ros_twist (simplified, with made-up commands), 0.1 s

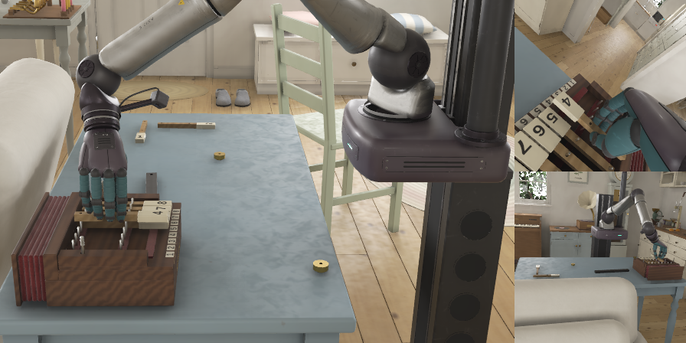R 570 235 897, -1 6 -100, -18 98 6, 7, tips 16 35 124, 22 58 125, 4 56 125, -12 53 121, -27 54 110. Base. Camera 397 1419 1431, -5 -93 -36, -100 4 2

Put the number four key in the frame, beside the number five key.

twist: {linear: {x: 0.002, y: 0.004, z: -0.024}, angular: {x: 0.00, y: 0.00, z: 0.00}}
gripper: {position: 0.000}
thumb: {thumb_x: 0.000, thumb_y: 0.000, thumb_z: 0.000}
index: {index_x: 0.000, index_y: 0.000, index_z: 0.000}
middle: {middle_x: 0.000, middle_y: 0.000, middle_z: 0.000}
ring: {ring_x: 0.000, ring_y: 0.000, ring_z: 0.000}
little: {little_x: 0.000, little_y: 0.000, little_z: 0.000}
cmd_vel: {linear: {x: 0.000, y: 0.000}, angular: {z: 0.00}}
